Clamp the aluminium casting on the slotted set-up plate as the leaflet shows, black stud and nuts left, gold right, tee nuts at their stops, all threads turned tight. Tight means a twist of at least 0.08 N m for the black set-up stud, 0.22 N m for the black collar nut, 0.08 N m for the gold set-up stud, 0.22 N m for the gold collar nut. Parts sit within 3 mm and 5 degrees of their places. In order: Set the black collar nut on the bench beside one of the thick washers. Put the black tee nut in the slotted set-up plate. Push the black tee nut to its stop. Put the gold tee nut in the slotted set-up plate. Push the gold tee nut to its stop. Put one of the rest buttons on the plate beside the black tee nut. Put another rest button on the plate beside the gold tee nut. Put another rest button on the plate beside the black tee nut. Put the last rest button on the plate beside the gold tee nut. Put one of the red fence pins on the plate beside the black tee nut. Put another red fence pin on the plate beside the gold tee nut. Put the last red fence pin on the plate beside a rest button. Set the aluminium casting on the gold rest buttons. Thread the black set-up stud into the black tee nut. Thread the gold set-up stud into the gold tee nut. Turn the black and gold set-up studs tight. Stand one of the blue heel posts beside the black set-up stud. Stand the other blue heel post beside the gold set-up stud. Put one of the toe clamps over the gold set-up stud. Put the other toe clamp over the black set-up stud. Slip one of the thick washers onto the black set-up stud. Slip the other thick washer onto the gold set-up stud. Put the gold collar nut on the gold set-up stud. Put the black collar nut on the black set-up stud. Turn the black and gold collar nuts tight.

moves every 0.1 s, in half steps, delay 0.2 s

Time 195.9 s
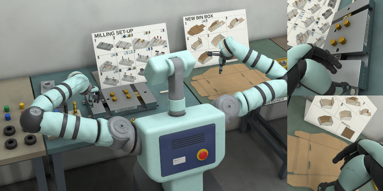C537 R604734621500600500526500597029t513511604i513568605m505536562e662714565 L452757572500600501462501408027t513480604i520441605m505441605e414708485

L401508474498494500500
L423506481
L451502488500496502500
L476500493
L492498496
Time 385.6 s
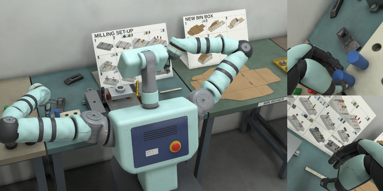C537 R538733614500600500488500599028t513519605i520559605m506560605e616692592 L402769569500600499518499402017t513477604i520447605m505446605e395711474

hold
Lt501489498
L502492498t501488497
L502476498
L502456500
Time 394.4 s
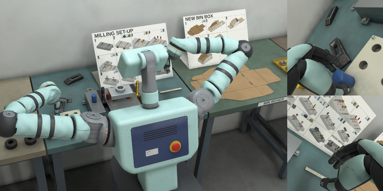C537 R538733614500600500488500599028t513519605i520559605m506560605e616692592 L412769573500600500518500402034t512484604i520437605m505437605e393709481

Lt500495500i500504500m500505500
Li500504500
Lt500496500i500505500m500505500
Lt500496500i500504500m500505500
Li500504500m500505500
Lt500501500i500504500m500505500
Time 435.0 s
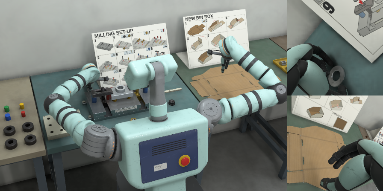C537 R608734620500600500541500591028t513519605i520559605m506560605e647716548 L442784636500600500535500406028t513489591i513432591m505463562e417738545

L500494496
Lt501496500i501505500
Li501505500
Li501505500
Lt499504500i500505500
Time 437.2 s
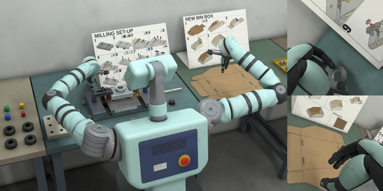C537 R608734620500600500541500591028t513519605i520559605m506560605e648716548 L443772633500600500535500406018t514483591i514441592m505463554e416732544

L537432429
L541432422
L541436422
L539442426
L539458428
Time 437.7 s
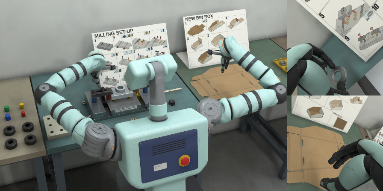C537 R608734620500600500541500591028t513519605i520559605m506560605e648716548 L453754616500600501535501406018t514483591i514441592m505462553e411719538

L537476433
L522502455
L507522482
L500522496
L500510498
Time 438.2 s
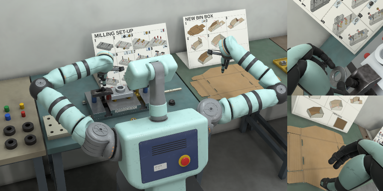C537 R608733620500600500541500591028t513519605i520559605m506560605e647716548 L463747600500600501535501406018t514483591i514441592m505462553e410710533

L500502496
hold
hold
hold
L500504498500500496500
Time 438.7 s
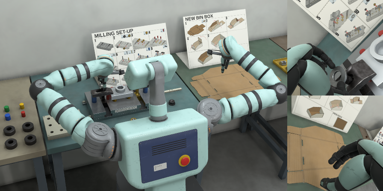C537 R608734620500600500541500591028t513519605i520559605m506560605e648716548 L463750599500600500535500406018t514483591i514441592m505462553e410712533

L500512496502500492500
L500514496
L498514496502500496500
L500514498
L500514498
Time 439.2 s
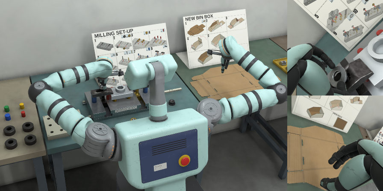C537 R608734620500600500541500591028t513519605i520559605m506560605e647716548 L463753599503600501535500406018t514483591i514441592m505462553e409714532

L500508496
hold
hold
R508496500500502500500 L498498498t499496498i501506498
R516496501500504500500 Lt500499500i500502500
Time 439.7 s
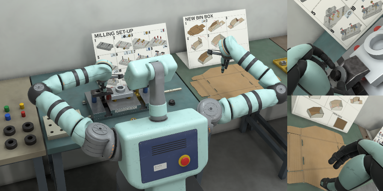C537 R608734620500600500541500591028t513519605i520559605m506560605e648716548 L463756599505600501535500406018t514483591i514441592m505462553e408716532

R518496501502504500500 Lt500501500i500499500
R516496501 Lt500502500
R510496500500502498500 Lt500503500i500497500
L500494496t499506500i499493500m500501503
R498496498500500500500 L500480498t498506500i499492500m500500505
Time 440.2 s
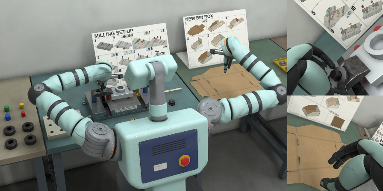C537 R611734621500600500543500590028t513519605i520559605m506560605e648717546 L463756599505600501535500406019t514484591i514440592m505462553e408716532

L502462498500502500500t499504500m500500505
L518444495500508502500m500500505
L540438492500518502500t501499499i500500499m500501504
R500496496 L566466489502528502500m500501504
L586504487502536500500
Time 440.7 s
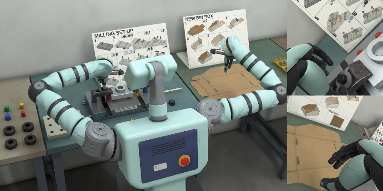C537 R612733621500600500543500590028t513519605i520559605m506560605e648717547 L465749599504600501532500405030t512490591i513432592m505463558e409712532

L594526486500542500500
L594534486500542502500
L592536486502540502500
L593536484502540500500
L593536484500542500500
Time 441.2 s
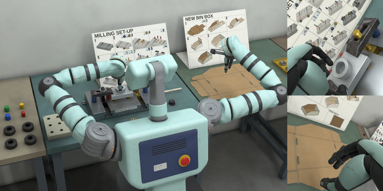C537 R612733621500600500543500590028t513519605i520559605m506560605e648717547 L487750597502600500499500400027t514489590i513433591m505464562e417714542

L592536486500542500500e550554544
Re498492500 L592536486502540500500
L592536486502540500500
L592536486500540500500
L592536486500540500500
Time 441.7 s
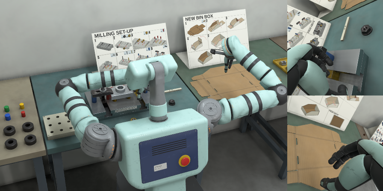C537 R612734621500600500543500590028t513519605i520559605m506560605e648716546 L513761594501600500461501408027t513489590i513433591m505464562e431725554

L590534487500540500500
L584532487500538500500
L564524490500528498500
L540514492500518498500
L518506495502510500500
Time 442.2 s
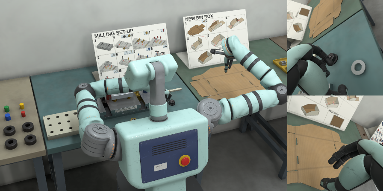C537 R612733621500600500543500590028t513519605i520559605m506560605e648716546 L538771590499600500430499429027t513489590i513433591m505464562e449736562

L506502498
hold
hold
L500496498
hold
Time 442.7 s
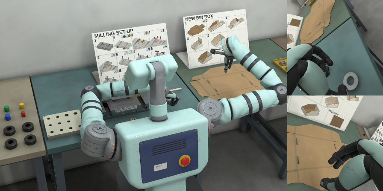C537 R612733621500600500543500590028t513519605i520559605m506560605e648716546 L544774590499600500424500435027t513489590i513433591m505464562e453739563

L500498496
L498508496
L498520498
L500532498500500498500
L500538498
L500534496
L498526496
